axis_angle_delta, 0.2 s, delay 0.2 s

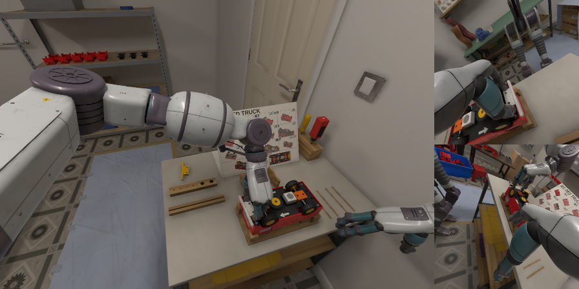R 406 -452 118, 0 0 -100, 34 94 0, 119, tips 18 -19 150, 31 140 150, 6 144 153. L 497 -107 126, -1 2 -100, 96 29 -1, 30, tips 22 -21 153, 22 -88 155, 9 -55 79. Base. Camera 194 2 663, 76 2 -66, 2 -100 0

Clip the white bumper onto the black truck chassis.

right position: 0.0 0.0 0.0; thumb: 0.0 0.0 0.1; index: 0.0 0.2 0.0
left position: 0.0 0.0 -0.9; gripper: 1.5; thumb: 0.0 -1.5 -0.2; index: 0.2 1.4 -0.3; middle: 0.0 0.0 0.0
base: 0.0 0.0 0.0
